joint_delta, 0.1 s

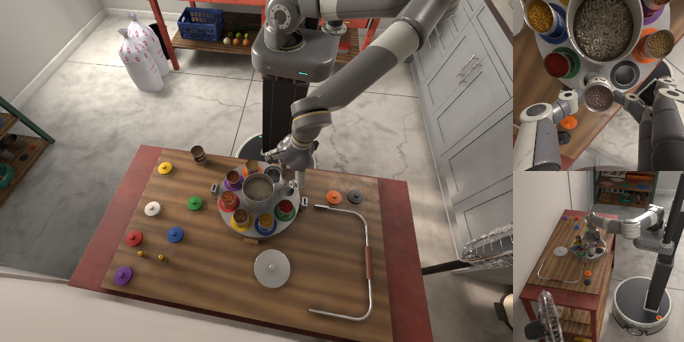R joints -80 71 -75 125 60 72 82, 479 128 147, 6 -8 -99, -79 -62 0, 43, tips 0 -34 175, 30 103 174, 0 32 177, -30 95 176. Torso joints 886. Base. Camera 872 148 834, -47 -16 -87, -29 96 -2

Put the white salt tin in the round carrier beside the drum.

R502510507484508502520486t500527490i500505497m500459482r500500500 B500500500
